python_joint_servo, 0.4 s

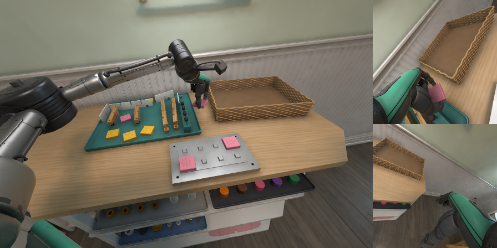R joints 92 78 -35 112 -94 102 -151, 444 -358 293, 0 0 -100, 100 0 0, 96, tips 15 -12 123, 21 106 124, 4 106 125, -13 107 122, -28 104 102. L joints 104 49 -85 97 65 -69 47, 627 180 112, 3 1 -100, -100 8 -3, 28, tips 15 -17 124, 15 -75 125, 6 -45 63, -10 -42 56, -22 -41 51. Torso joints 193. Base. Head 23 29. Camera 167 35 390, 70 34 -63, 38 -92 -7
right.servo_j([1.602, 1.367, -0.610, 1.953, -1.642, 1.777, -2.635])
right.gripper.move(0.096)
right.move_thumb(0.015, -0.012, 0.123)
right.move_index(0.021, 0.106, 0.124)
right.move_middle(0.004, 0.106, 0.125)
right.move_ring(-0.013, 0.107, 0.122)
right.move_little(-0.028, 0.104, 0.102)
left.servo_j([1.820, 0.856, -1.486, 1.686, 1.138, -1.212, 0.812])
left.gripper.move(0.028)
left.move_thumb(0.015, -0.017, 0.124)
left.move_index(0.015, -0.075, 0.125)
left.move_middle(0.006, -0.045, 0.063)
left.move_ring(-0.010, -0.042, 0.056)
left.move_little(-0.022, -0.041, 0.051)
torso.move(0.193)
base.move(0.000, 0.000, 0.000)
head.move(0.398, 0.506)

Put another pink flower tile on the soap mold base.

left.servo_j([1.786, 0.888, -1.437, 1.932, 1.324, -1.107, 0.506])
left.gripper.move(0.012)
left.move_thumb(0.016, -0.035, 0.121)
left.move_index(0.017, -0.057, 0.121)
left.move_middle(0.006, -0.044, 0.064)
left.move_ring(-0.011, -0.043, 0.055)
head.move(0.395, 0.506)
